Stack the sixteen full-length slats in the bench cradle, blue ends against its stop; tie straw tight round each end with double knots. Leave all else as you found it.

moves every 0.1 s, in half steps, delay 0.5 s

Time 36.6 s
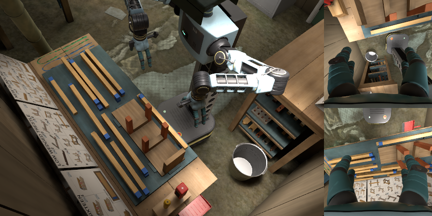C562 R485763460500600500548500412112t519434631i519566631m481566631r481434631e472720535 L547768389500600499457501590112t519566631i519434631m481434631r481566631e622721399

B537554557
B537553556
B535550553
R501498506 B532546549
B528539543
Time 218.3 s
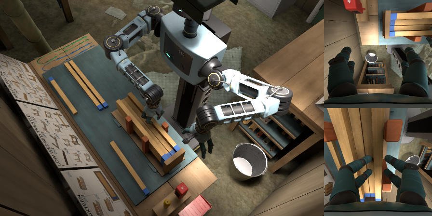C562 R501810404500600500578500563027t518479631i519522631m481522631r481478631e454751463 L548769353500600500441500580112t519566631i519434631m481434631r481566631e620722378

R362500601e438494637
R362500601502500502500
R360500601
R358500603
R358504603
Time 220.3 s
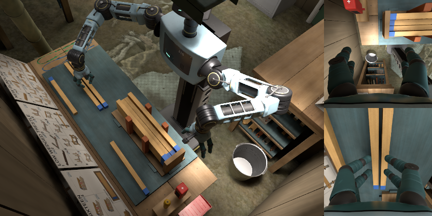C562 R401837473502600500578499563027t518478631i519522631m481522631r481478631e436756536 L548769354500600500441500580112t519566631i519434631m481434631r481566631e620722379

hold
hold
hold
hold
R504500500
hold
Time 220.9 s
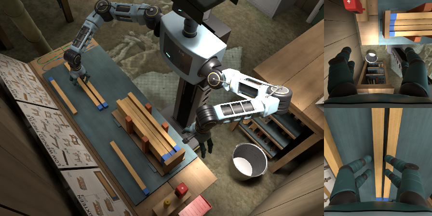C562 R395842477500600500578500562027t518478631i519522631m481522631r481478631e436759536 L548769354500600500441500580112t519566631i519434631m481434631r481566631e620721379

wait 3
R496510498e495496486
R492518497e494502481
R492522497
R496520498
R500516500
R500510502
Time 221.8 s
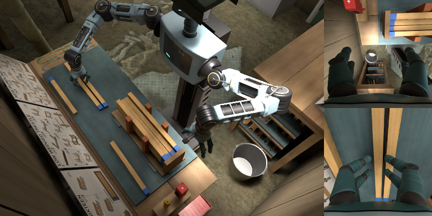C562 R395842477500600500578500562027t518478631i519522631m481522631r481478631e436759536 L548769354500600500441500580112t519566631i519434631m481434631r481566631e620721379

R500506500
R498502498
R493500495
R491500493
R489500491
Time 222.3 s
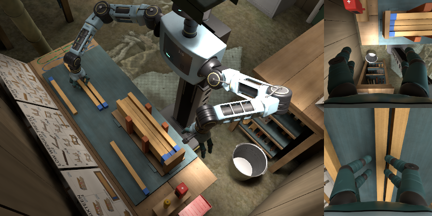C562 R394847476500600500578500562027t518478631i519522631m481522631r481478631e435760533 L548769354500600500441500580112t519566631i519434631m481434631r481566631e620722379

R489500491
R491500493
hold
hold
hold
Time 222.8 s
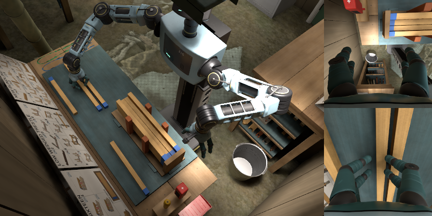C562 R393847475500600500578500562028t518478631i519522631m481522631r481478631e435760531 L548769354500600500441500580112t519566631i519434631m481434631r481566631e620722379

hold
R507500505t500498500i500501500m500502500r500499500
R511500509
R511506509
R507510507
R504512504
R502510502
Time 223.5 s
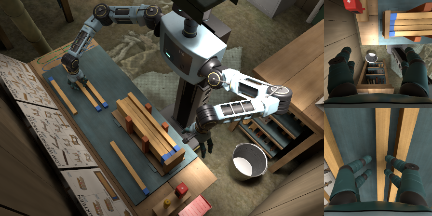C562 R391847474500600500578500562028t518478631i519522631m481522631r481478631e434761529 L548769354500600500441500580112t519566631i519434631m481434631r481566631e620722379

Rm500499500
hold
hold
hold
Rt500505500i500495500m500495500r500505500
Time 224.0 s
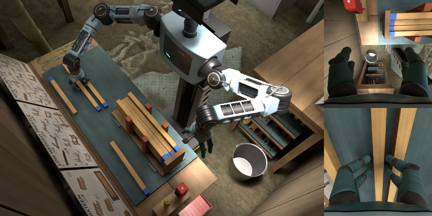C562 R392849475500600500578500562031t518477631i519523631m481524631r481477631e435761530 L548769354500600500440500580112t519566631i519434631m481434631r481566631e620722379

hold
Rt500505500m500495500r500505500
Rt500505500i500495500m500495500r500505500
Rt500503500i500499500m500499500r500505500
Rt500503499i500495499m500495499r500504499
Rt500506497i500489496m500489496r500510496
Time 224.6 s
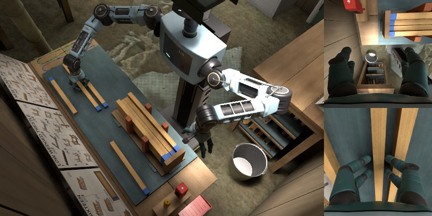C562 R392849475500600500578500562027t518479631i519522631m481522631r481479631e435762530 L548769354500600500441500580112t519566631i519434631m481434631r481566631e620722379

Rt500510496i500483493m500482493r500516493
R500496502i500483493
R500488502
R500468502
R502440502
R502408500
R502380500
R502362502
R502354502e502450522
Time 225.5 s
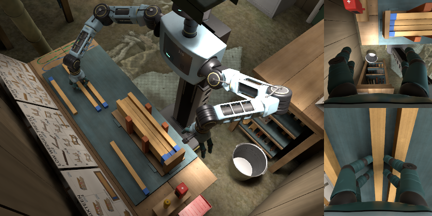C562 R392849475500600500578500562019t518483631i519518631m481518631r481483631e435761531 L548769354500600500441500580112t519566631i519434631m481434631r481566631e620722379

R502354502
R502356502
R502370502
R502394502
R504426500
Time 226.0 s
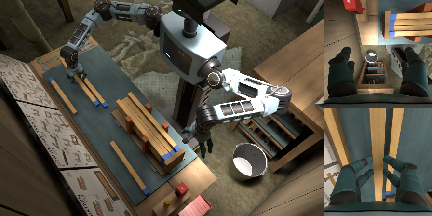C562 R392829475499600499578501562019t518483631i519518631m481518631r481483631e436754537 L548769354500600500441500580112t519566631i519434631m481434631r481566631e620722379

R504456500
R511478493
R528490481
R554496460
R586498437
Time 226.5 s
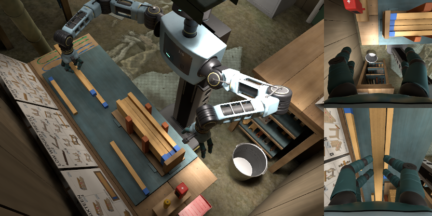C562 R392805475499600499578501562019t518483631i519518631m481518631r481483631e436748539 L548769354500600500440500580112t519566631i519434631m481434631r481566631e620722379

R612498416e488496465
R631498402e485494449
R638498395e483490433
R642500393500500498500e484490421
R644498393 Le498502500
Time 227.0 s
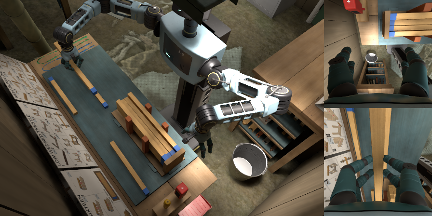C562 R396799472500600500578501562019t518483631i519518631m481518631r481483631e436747538 L548769354500600500441500580112t519566631i519434631m481434631r481566631e620722379

R644498393
R644498393
R644500393
R644498393
R644498393
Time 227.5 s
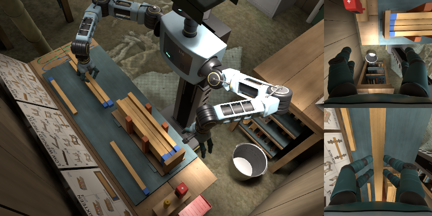C562 R423800451499600500578500562019t518483631i519518631m481518631r481483631e433745525 L548769354500600500441500580112t519566631i519434631m481434631r481566631e620722379

R644498393
R644498393
R642498395e562498365
R642498395e579494365
R633498404
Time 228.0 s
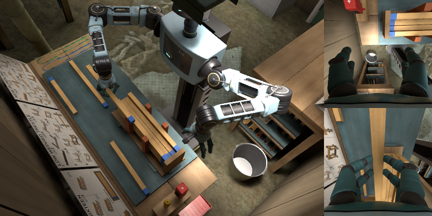C562 R448799431499600501578500562019t518483631i519518631m481518631r481483631e432744506 L548769354500600500440500580112t519566631i519434631m481434631r481566631e620721379

R614498416
R586498439
R554498462
R528502481
R510508495
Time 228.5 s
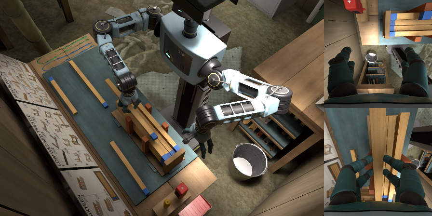C562 R478799407500600501578499562019t518483631i519518631m481518631r481483631e446743473 L548769353500600500441500580112t519566631i519434631m481434631r481566631e620721379

R504514500
R500520502
R502518502
hold
R500504504
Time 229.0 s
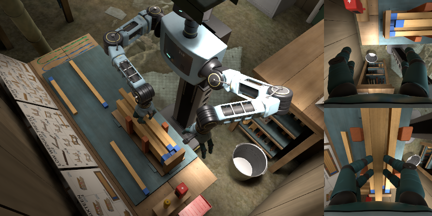C562 R492800397500600501578500562019t518483631i519518631m481518631r481483631e454744463 L548769353500600500441500580112t519566631i519434631m481434631r481566631e620721379

hold
hold
hold
hold
hold
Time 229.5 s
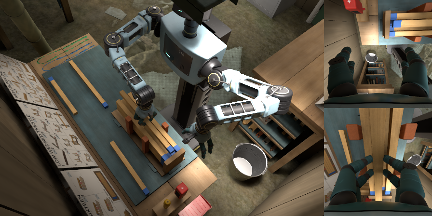C562 R493803396500600500578500562019t518483631i519518631m481518631r481483631e455746463 L548769353500600500440500580112t519566631i519434631m481434631r481566631e620721379

hold
hold
R498498504
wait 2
R500498504
hold
R500500504
R498516504
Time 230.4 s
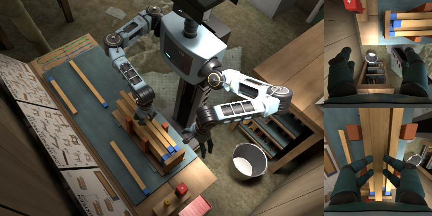C562 R492803396500600500578500562019t518483631i519518631m481518631r481483631e455746463 L548769353500600500441500580112t519566631i519434631m481434631r481566631e620721379

R498534502
R498542502
R500538502
R502532502
R502528500e506508495
R502524498
R500516496
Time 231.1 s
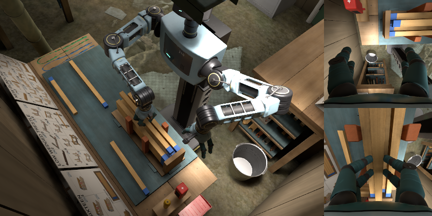C562 R492807396500600500578500562019t518483631i519518631m481518631r481483631e454747463 L548769353500600500441500580112t519566631i519434631m481434631r481566631e620721379

R500510498
R500506500
R500502502
hold
hold
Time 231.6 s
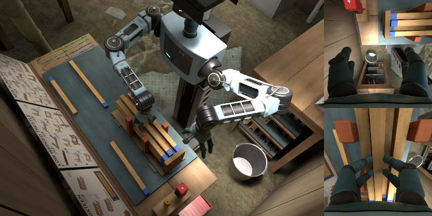C562 R492813396500600500578500562019t518483631i519518631m481518631r481483631e455750463 L548769353500600500441500580112t519566631i519434631m481434631r481566631e620721379

Rt500507498i500488496m500487495r500512495
Rt500502500i500496499m500496499r500504499
Rt500499500i500501500m500501500r500499500
Rt500497500i500503500m500503500r500497500
Rt500495500i500505500m500505500r500495500
Rt500491500i500509500m500509500r500491500
Rt500493500i500506500m500507500r500493500
